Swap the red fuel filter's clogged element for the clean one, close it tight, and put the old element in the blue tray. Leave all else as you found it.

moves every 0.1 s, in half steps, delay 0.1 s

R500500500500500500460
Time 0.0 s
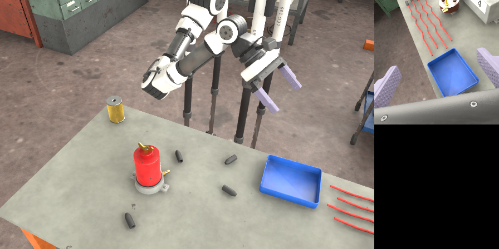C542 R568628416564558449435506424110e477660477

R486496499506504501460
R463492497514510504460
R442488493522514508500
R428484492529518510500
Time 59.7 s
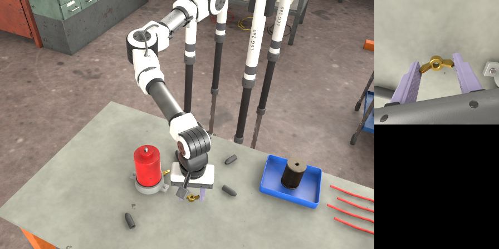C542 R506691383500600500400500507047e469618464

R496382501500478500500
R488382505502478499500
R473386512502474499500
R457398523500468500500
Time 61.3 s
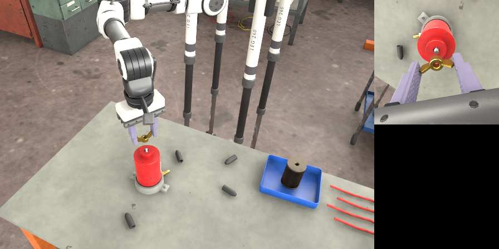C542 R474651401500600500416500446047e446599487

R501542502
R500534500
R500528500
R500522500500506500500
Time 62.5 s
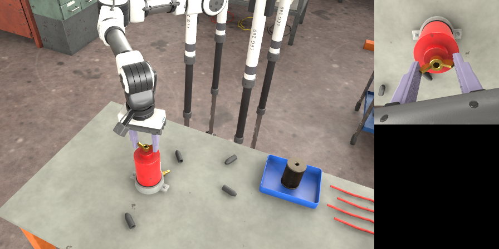C542 R474660401501600500407501537047e446601488

hold
R499492498
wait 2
R499498498501502502511
R499500498
R499502498
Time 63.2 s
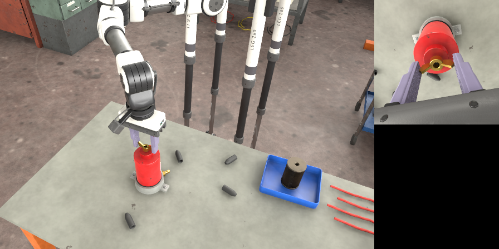C542 R474660401501600500409501542047e446601487

hold
hold
hold
hold
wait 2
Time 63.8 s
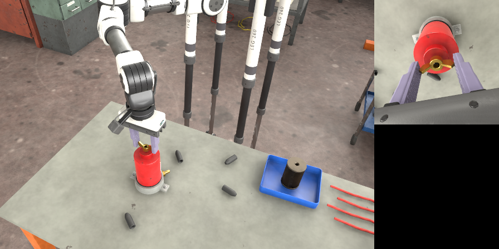C542 R474660401501600500409501542055e446601487

hold
hold
R492492481
R479484465
R457486476
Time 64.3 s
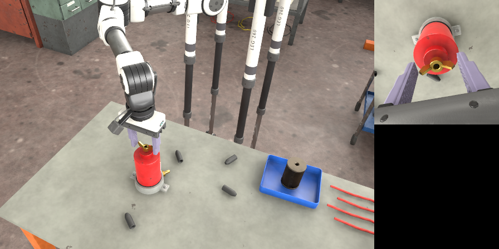C542 R473660400500600500409500542058e447601486

R437494503
R437500531
R455500553
R494500565e463504562
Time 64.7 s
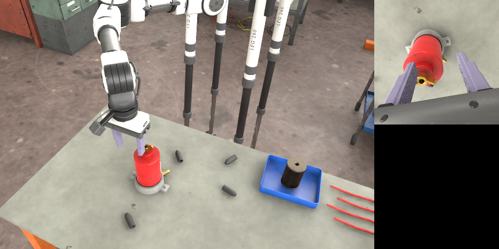C542 R463658399500600501409500542058e446601488

R527498566
R552498540500498500500
R561498504
R546502462
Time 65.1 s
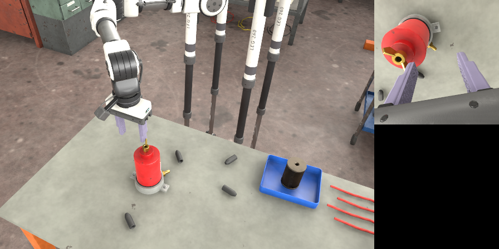C542 R467658411500600500409500542057e440600496

R520502437
R479502434
R451502450
R438502491
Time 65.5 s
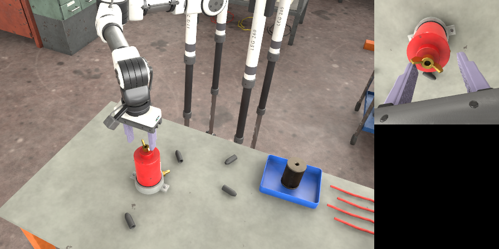C542 R470658401500600500409500541058e445601488

R450502531
R479500562
R515498571
R547498550
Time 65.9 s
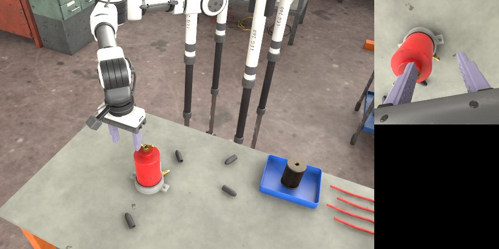C542 R462658406500600500409500542058e440601496

R562500516
R551502471
R525502440
R486502431
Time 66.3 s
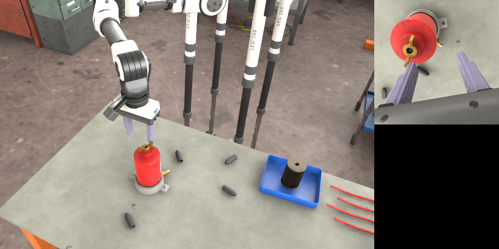C542 R471658407500600500409500542057e443600491

R456502443
R441502482
R447500524
R473500559
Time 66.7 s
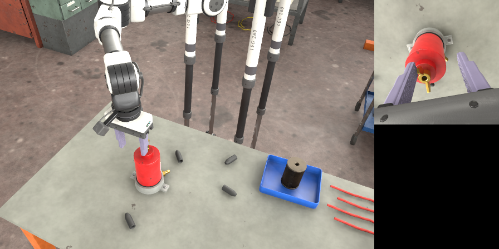C542 R464659399500600500409500541059e445601489

R505498571
R540498555
R560498525
R556500480
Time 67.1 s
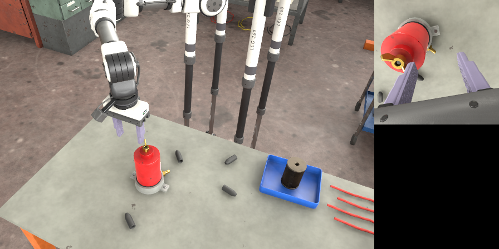C542 R464658410500600500409500542057e440600498

R533502446
R496502430
R464504439
R441502473
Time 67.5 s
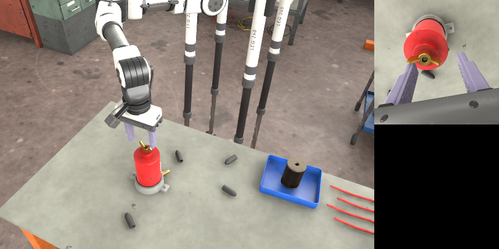C542 R471658403500600500409500541058e445600489

R439502514
R465500552e467504551
R496500571e463504562
R534498560
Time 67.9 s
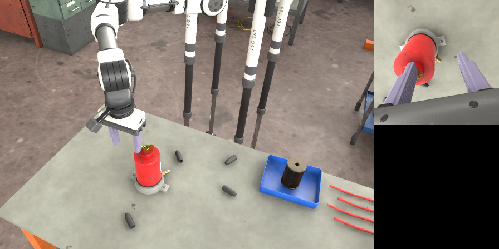C542 R461659405500600500409500542058e441601495

R557498534
R559500490
R540502454
R503502432
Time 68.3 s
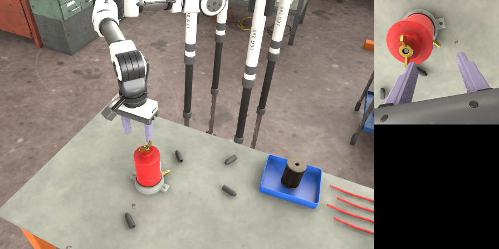C542 R469659410500600500409500542057e441601496

R478504433
R490504451
R521508478
R532512507
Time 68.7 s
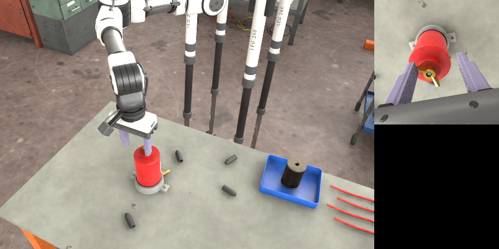C542 R469659398500600500409500542058e447602486

R523514528
R509510526
hold
hold
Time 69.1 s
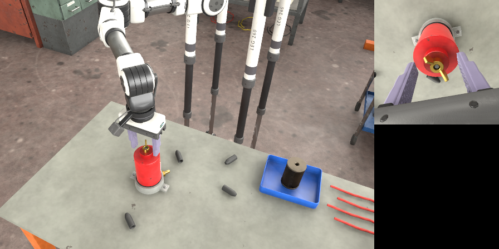C542 R474662401500600500409500542058e446602488

hold
R500500500500500500460
R500500500500500500460
R500500500500500500460
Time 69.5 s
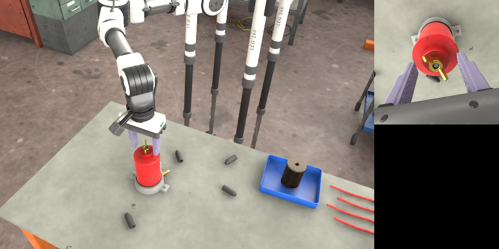C542 R474662401500600500409500542058e446602487

R500500500500500500460
R500500500500500500462
hold
hold
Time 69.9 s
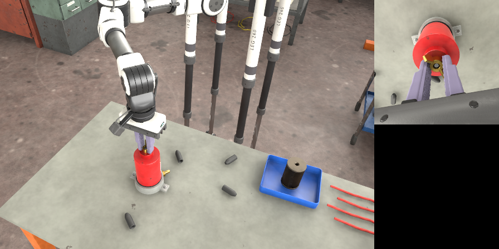C542 R474662401500600500409500542018e446602487

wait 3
R500500500500540500500
R500500500500578500500
R500500500501598502500
R498500501501598502500
R498500501501598502500
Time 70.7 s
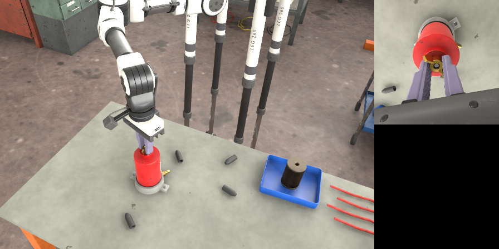C542 R474662401500600500442500581018e446601487

R498500501501598502500
R498500501501598502500
R498500501503596500500
R498500501503586500500e502498499
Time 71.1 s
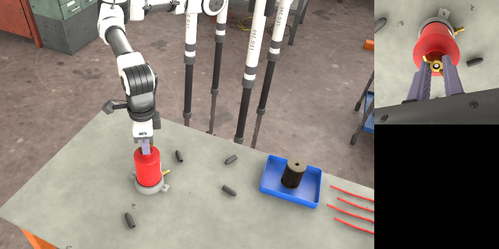C542 R474662401500600499498501600018e446600488

R498500501501572502500
R498500501501562502500
R498500501501556502500
R498500501501548502500
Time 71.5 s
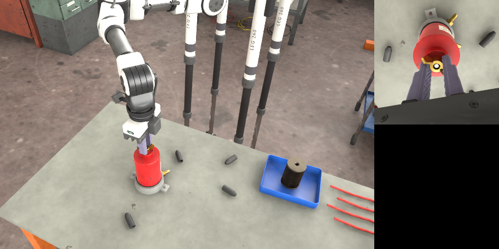C542 R474662401500600500546500589018e446599487

R498500501501540502500
R498500501501528502500
hold
hold
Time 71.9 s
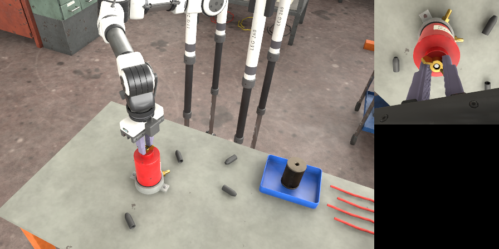C542 R474662401500600500565500576018e446598488

R498500501501510502522
hold
hold
hold
R500500500
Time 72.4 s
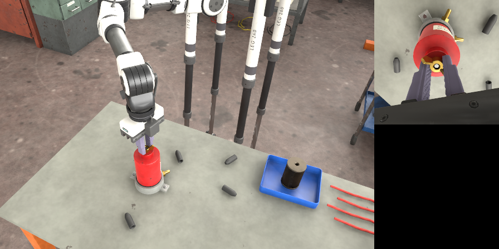C542 R474662401500600500567500575032e446598488

hold
hold
R500500500500500500500
hold
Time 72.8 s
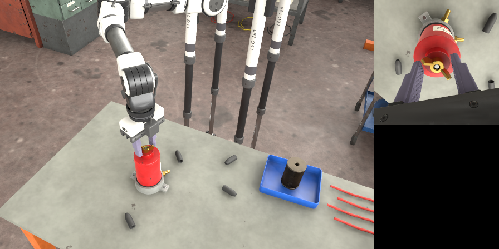C542 R474662401500600500568500573040e446598487

hold
R502472499500500500540
R500442500500500500540
R502414506494500502540
R503408513487500503540
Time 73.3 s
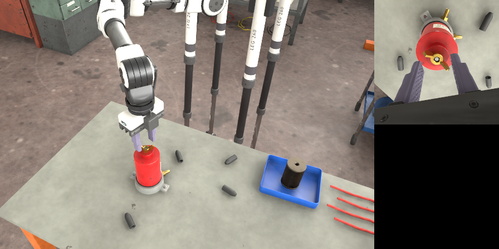C542 R474654401500600500568500573047e447595488

R506416523477500506540
R510434531469500510532e473464567
R511452535466500513500
R510462534468500511500
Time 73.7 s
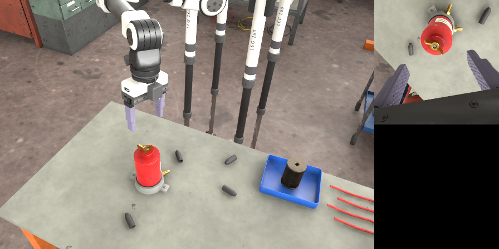C542 R476639406494598482568517572091e443586498

R513468534466500510500e475492567
R514470533469498510500e465566545
R512472527474498509500e465650508
R504480517480502507500e478662489
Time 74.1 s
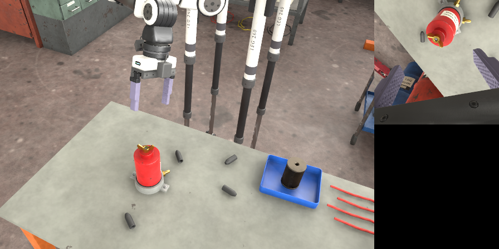C542 R479632414487591461565538566101e437587511

R501490510487502503500e494598492
Re501538494
R500498503
R500500500
